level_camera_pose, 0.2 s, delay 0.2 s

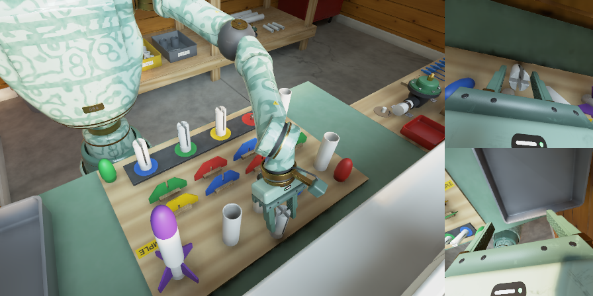R -475 371 253, 0 100 0, -90 0 -43, 110. L 138 542 310, 16 96 -24, -83 1 -55, 51. Base. Camera 620, 1 71 70, 100 -1 0
R381593313500600500410500457110 L534635327516596476417501445051 B500500500

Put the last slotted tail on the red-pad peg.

L534635327517596476417501445011
